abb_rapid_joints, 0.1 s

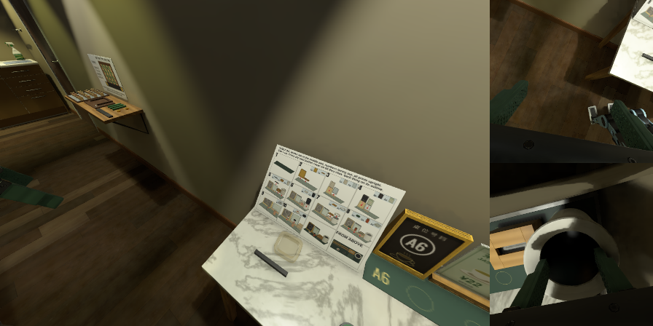R joints 90 81 -88 31 104 -79 -20, 289 -828 149, 0 1 -100, -51 -86 0, 59. L joints 145 98 -92 130 -78 94 -166, 343 422 393, 39 -15 -91, -35 -94 1, 110. Torso joints 460. Base. Camera 166 11 631, 78 9 -62, 12 -99 0
T_ROB_R: MoveAbsJ [89.8,80.9,-87.7,31.3,103.6,-78.6,-20.3], vmax, fine, tool0;
T_ROB_R: g_MoveTo 59.0;
T_ROB_L: MoveAbsJ [145.0,98.5,-91.6,129.7,-77.6,94.2,-165.9], vmax, fine, tool0;
T_ROB_L: g_MoveTo 110.0;
Set_torso [459.6];
Set_base [0.0,0.0,0.0];

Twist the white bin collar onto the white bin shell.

T_ROB_R: MoveAbsJ [88.7,79.0,-87.7,27.7,104.9,-78.7,-22.2], vmax, fine, tool0;
T_ROB_R: g_MoveTo 67.3;
T_ROB_L: MoveAbsJ [145.0,98.1,-91.5,129.8,-77.6,94.2,-165.5], vmax, fine, tool0;
